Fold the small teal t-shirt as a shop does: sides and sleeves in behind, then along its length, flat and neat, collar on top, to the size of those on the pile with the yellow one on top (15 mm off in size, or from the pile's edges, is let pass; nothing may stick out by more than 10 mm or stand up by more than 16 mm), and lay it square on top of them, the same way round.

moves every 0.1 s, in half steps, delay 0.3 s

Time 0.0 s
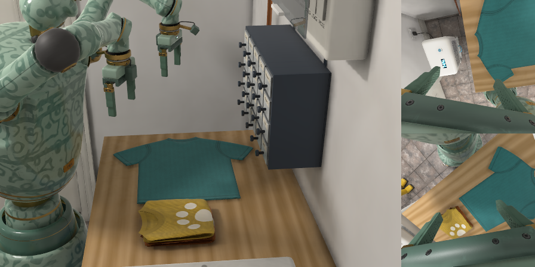C528 R447656588500600500530500595110e427591518 L476662679501600500468501405110e421597726

hold
B500500505
B500500517
B500500534
L500500502 B500500549
B500500561
B500500568
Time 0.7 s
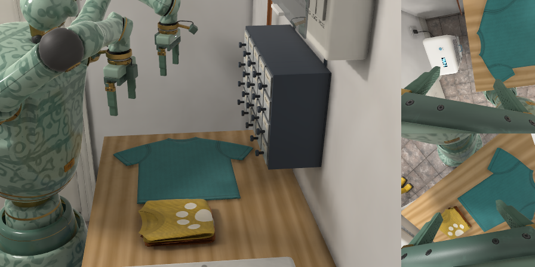C528 R448656591500600500527500596110e429591519 L474662683500600501471501404110e419597727

R498498499 B500500570
B500500567
L498498499 B500500560
B500500549
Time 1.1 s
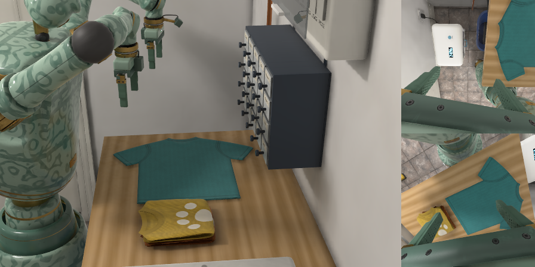C528 R450656609500600500507500600110e447591536 L457662704500600501492501400110e392597736

B500500533
B500500516
hold
hold
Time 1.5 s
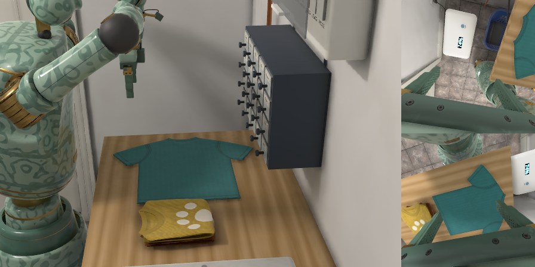C528 R449656621500600500493500600110e456591547 L443662716500600500506500400110e376597739

hold
hold
E499500
E486496
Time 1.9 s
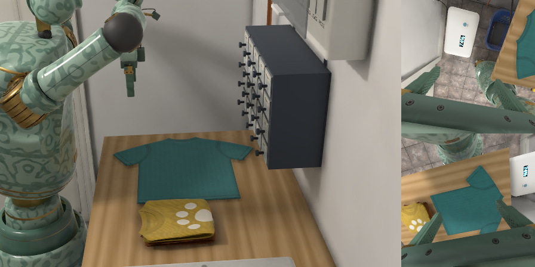C528 R449656622500600500492500600110e457591550 L441662717500600501507501400110e373597739

E459489
E425480
E398473
E388470
E398473
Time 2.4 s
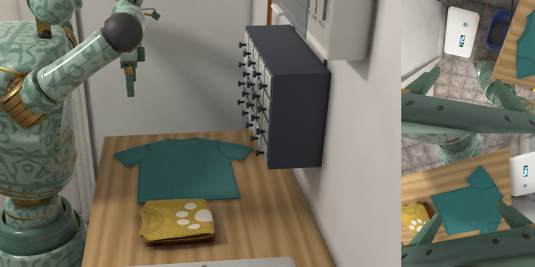C528 R449656622500600500492500600110e457591550 L441662717500600501507501400110e373597739

E427481
hold
hold
hold
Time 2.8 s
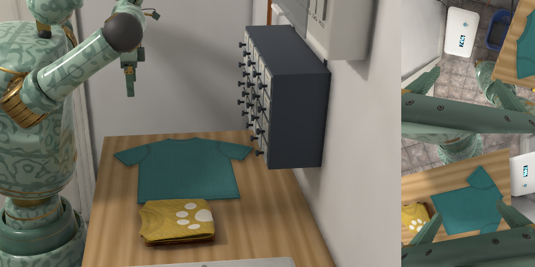C528 R449656622500600500492500600110e457591550 L441662717500600501507501400110e373597739

hold
hold
hold
R500500498500498500497
R503508486500492500500
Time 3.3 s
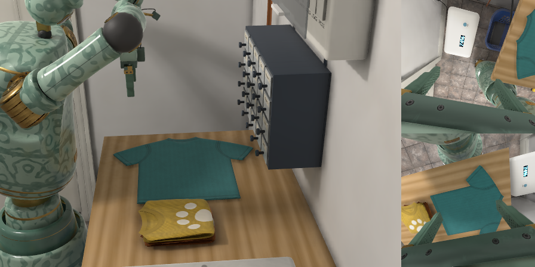C528 R449656622500600500492500600110e457591550 L441662717500600501507501400110e373597739

R507516474500486500496
R508522466500480500500
R508526462498478498495
R510528458498474498500
R510530456498472498495
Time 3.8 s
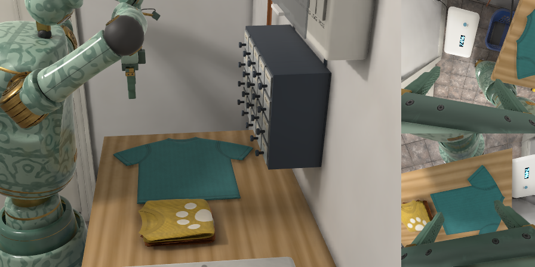C528 R450657619500600500486500599103e459593547 L441662718500600501507501400110e373597739

R512534453498470500500
R512536451498470500495
R510538452500468498500
R510540452500466498494
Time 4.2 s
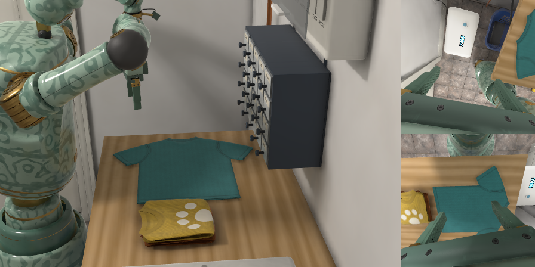C528 R452663611501600500468501595093e461599539 L441662718500600501507501400110e373597739

R510542452498464498500
R510544452498464498494
R508546454498464498500e498556454
R508546454498462498494e494558456
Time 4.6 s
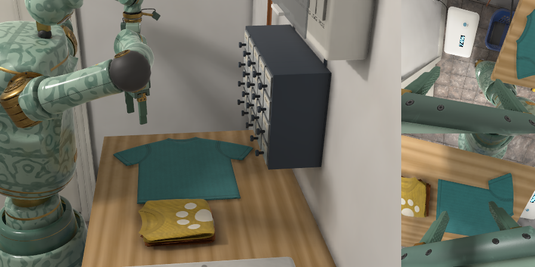C528 R455673599502600500444501583082e463611526 L441662717500600501507501400110e373597739

R506546456498462498500e492560458
R506546460498464498494
R506546464498464498500
R504546464498464498494
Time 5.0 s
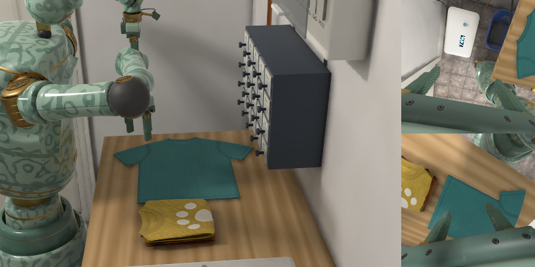C528 R457681591504600500426503567070e463620518 L441662717500600501507501400110e373597739

R500546466498464498500
R501544470498464500495
R501544474498466500500
R501542476498468498495
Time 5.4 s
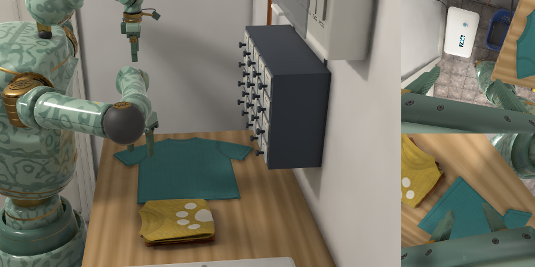C528 R459692582505600500409505541058e459635508 L441662717500600501507501400110e373597739

R501540476498470498500
R499538480498472498497
R499534484500474498500
R497532486500476500497
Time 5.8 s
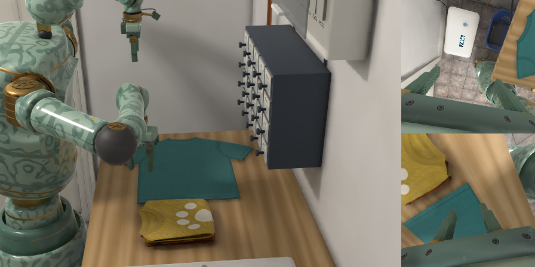C528 R459702576506600500402506518048e454643503 L441662717500600501507501400110e373597739

R497528488500478500500
R498524490498482498500
R500514494498490498500
hold
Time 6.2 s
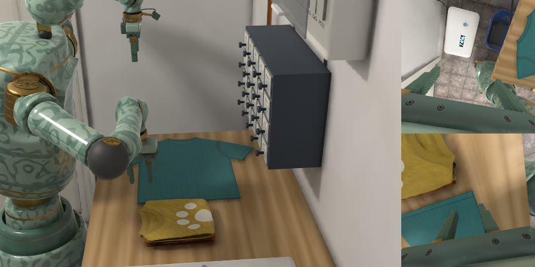C528 R459708573506600501400506501042e451648500 L441662717500600501507501400110e373597739

hold
hold
hold
hold
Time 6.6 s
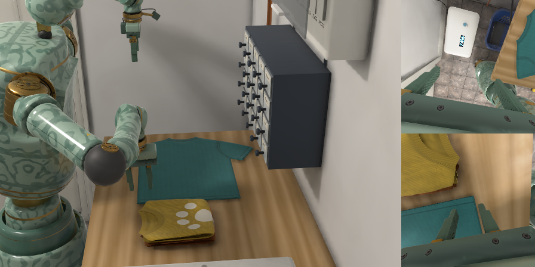C528 R459712572507600500401507492042e450650499 L441662717500600501507501400110e373597739

L498502500
L498508498496500500500
L498518496492502498500e501526514
L500530494490502498500e499544524
L499540488486504499500e503558528
L501550480484506499500e507570530
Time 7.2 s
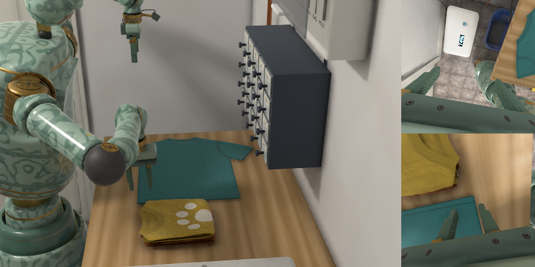C528 R459712572507600500401507492042e450650499 L441663717500600499507499400110e373597739

L505556468482510499500e515582531
L508562454480516501500e527592531
L513566437478520499500e541600524
L518568421478526499500e553606520
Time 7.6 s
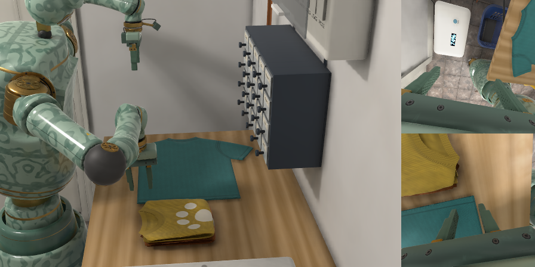C528 R459712572507600500401507492042e450650499 L441672714501599488503488401110e373609745

L520564405480532497500e568602509
L519558389482538497500e584600498
L516548377484544495500e597592486
L512538369490550492500e613576473
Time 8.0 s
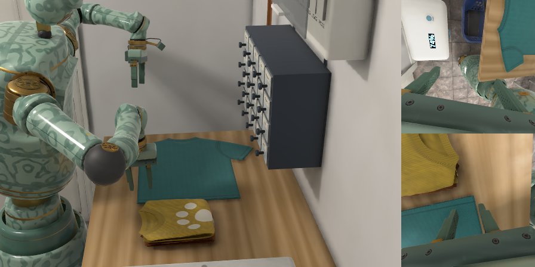C528 R459712572507600500401507492042e450650499 L445688697497596471484471406110e385635751

L506532370494554490500e620554461
L498524374499558488500e626538448
L489518382503558486500e623524436
L483516395507558484500e617508429
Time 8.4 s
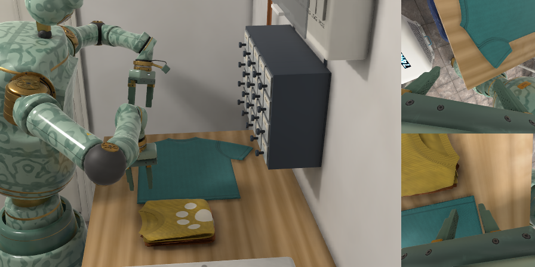C528 R459712572507600500401507492042e450650499 L448697674490593465456465417110e402649748

L480514409511556481500e609492423
L477514425513554481500e599480421
L477512441515550481500e585472422
L482512459517544481500e571466425
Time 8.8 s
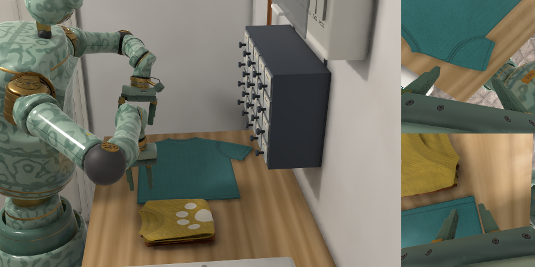C528 R459712572507600500401507492042e450650499 L446702650487596474422474443110e428655735

R498498500 L485512471517540481500e559462431
L487512479515534483500e547464440
L491508486511528485500e532472451
L494506494510520490500e520480461
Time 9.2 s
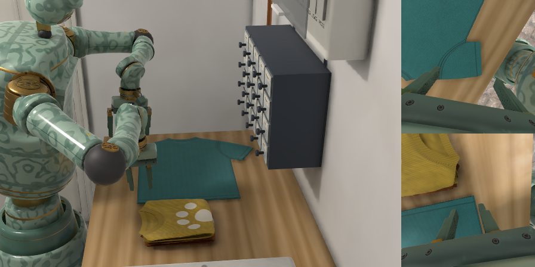C528 R459712572507600500401507492042e450650499 L442705639494599490404491472110e447649718

L496504498508514494500
L498502498504508496500
hold
hold
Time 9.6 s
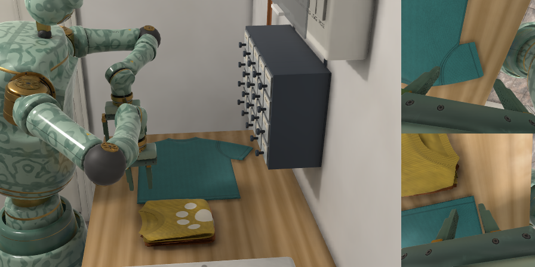C528 R459712572507600500401507492042e450650499 L440707636502600499401502490110e454643707

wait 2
R500502500 L494506500500500500490
R500508500 L488512503500500500476
R500512500500500502500 L482516503
R500512500 L482518503500500498483
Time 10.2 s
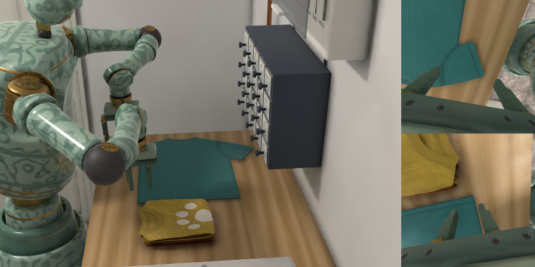C528 R459712572507600500401507492042e450650499 L440707636504600500400504492110e455643705

R500514500 L482522501
R500516500 L482524501500500498484
R500516500 L484526501
R500516500500500502500 L486526501500500500492
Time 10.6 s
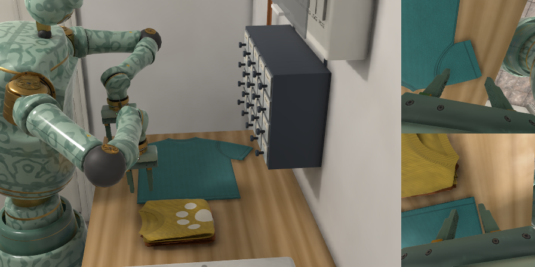C528 R459714572506600500400506492042e450652500 L437711636504600500400504492069e455647704

R500516500 L490524502
R500514500 L492522500
R500510500 L494520500
R500508498 L496516500
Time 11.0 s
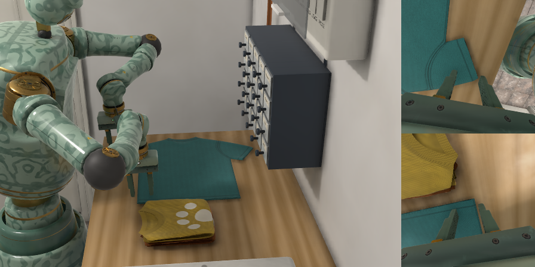C528 R459718572506600500400506492042e449653500 L434716636505600500400505492045e455650703

L498508500
R498502500
L500500500
hold
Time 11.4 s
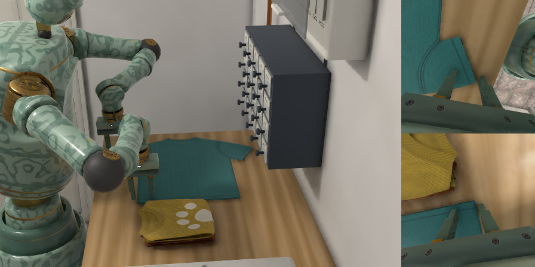C528 R460720572505600500400505492042e449655500 L433720636505600500400505492045e454654703

hold
R500502500 L498502500
R500506500 L498506500
R500508500 L500510500
R500508500 L500508500
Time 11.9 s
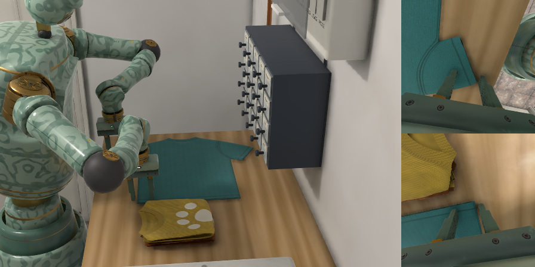C528 R459721572505600500400505492042e449655500 L433721636505600500400505492045e454654703

R498506500 L498504500
hold
hold
hold
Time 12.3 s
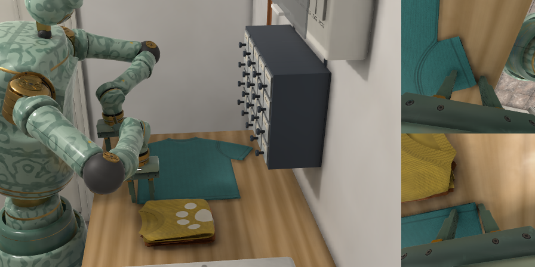C528 R460722572505600500400505492042e449656500 L433722636505600500400505492045e453656704

R498502500 L498504500
R498506500 L498506500
L500508500
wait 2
R502506500500500500496 L502508500500500498496
R504506500500500500491 L504508500500500498491
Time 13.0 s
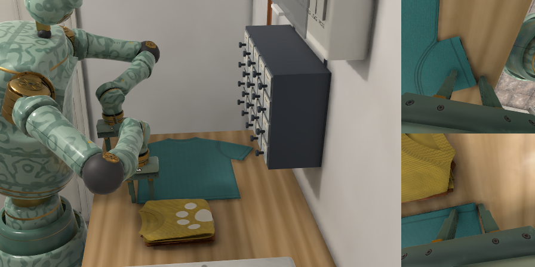C528 R460722572506600500400506492042e449656500 L433722636505600500400505492045e453656704

L508506502
R506506502500500500495 L510506502500500498493
R508506502 L510506502
R508506500500500500497 L508506502500500500497
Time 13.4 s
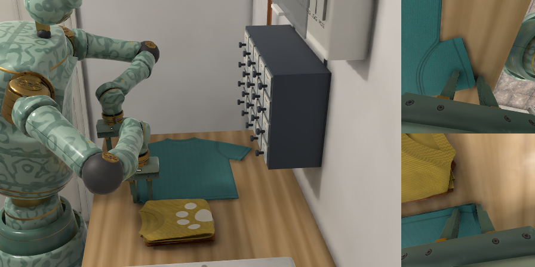C528 R460723572505600500400505492033e449656500 L433722636504600500400504492036e453656704

L510506502
R506506500500500500495 L508508502502500500495
R508506500 L508508502
R506506500 L506508502
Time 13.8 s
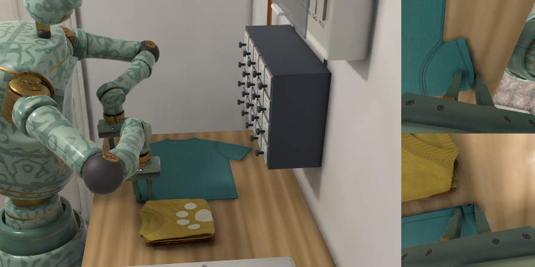C528 R461723572506600501400506492025e449656500 L434722637505600500400505492026e453656704

hold
hold
hold
hold
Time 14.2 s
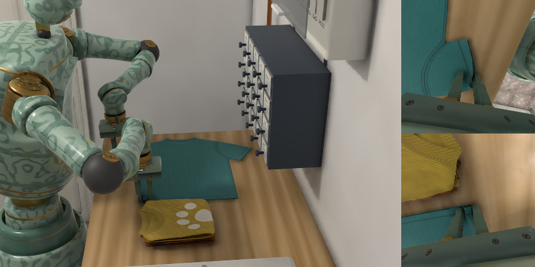C528 R462722572506600501401506492019e449656500 L435722637505600501400505493021e453655704

R504506500500500502496 L506508500500500500496
R506506500500500502490 L508506500500500500490
R508506500 L506506502
R506506500498500500497 L506508502500500502496
R508506500
R508506500500500500500 L506508502
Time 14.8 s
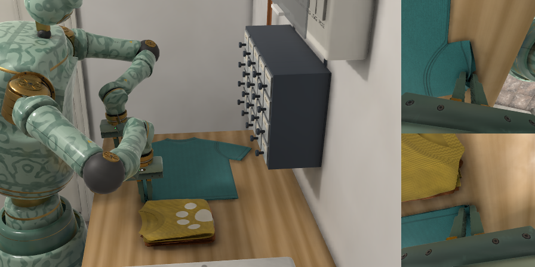C528 R462722572505600501400505492009e449656500 L436722637506600500400506493011e453655705

R508506500 L508508502
R506506500 L508508500500498500495
R506506500 L506508500
L504508500500500500500
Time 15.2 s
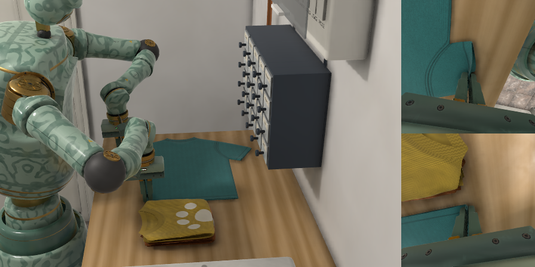C528 R463722572505600501400505492005e449656501 L437722637505600500400505493005e453655705

hold
hold
hold
R500500500500500502500 L504492500500500502500
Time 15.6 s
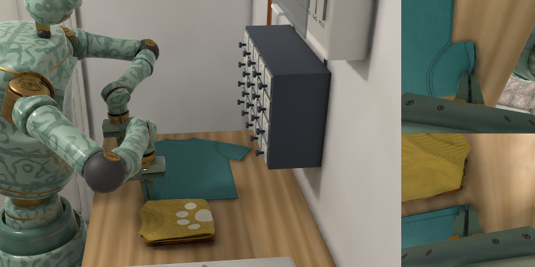C528 R464722572505600501400505492005e449656501 L438722637505600500400505492003e453655705

R500494500500500504500 L504476502500500504500
R500490500498500506500 L504468502500500506500
R502490500498500506500 L506466500500500506500
R502492500500500508500 L510466500500500508500
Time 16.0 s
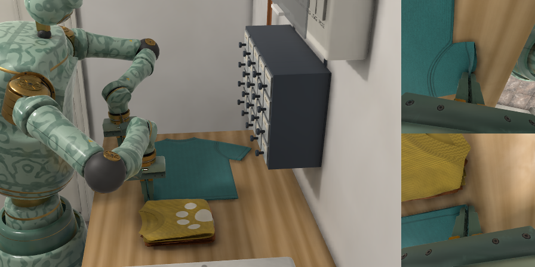C528 R464722572504600501400504492004e450656501 L438721637504600500400504492003e453654705

R502492500500500508500 L514464501498500508500
R502490500498500508500 L518464501498500508500
R502490502498500508500 L520466501500500508500
R504492502500500508500 L524468501500500510500
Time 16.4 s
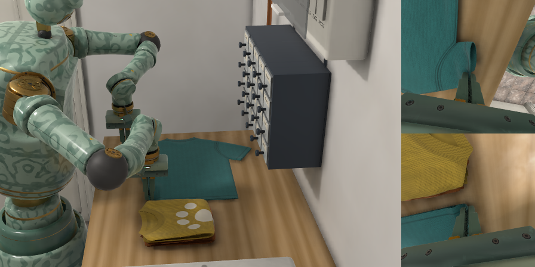C528 R464720572499600500400499492004e451654501 L440714637499600500400499492003e454648706

R504492500500500508500 L528468503500500510500
R504492500498500510500 L530468503498500510500
R506492502498500510500 L532470503498500508500
R508492502500500510500 L534474502498500510500
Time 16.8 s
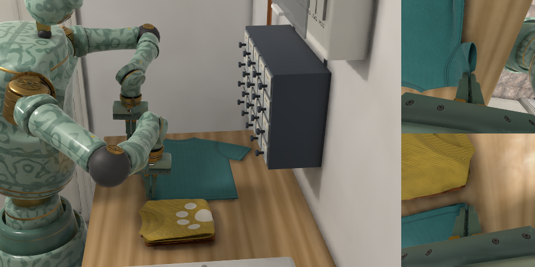C528 R465719572493600500401493492004e452653502 L445707637493600500401493492003e454642708

R506492500500502510500 L538478502500500510500
R506494500498500510500 L542480504500500510500
R508494500498500510500 L542484504500500510500
R510494502498500510500 L544488504498500510500
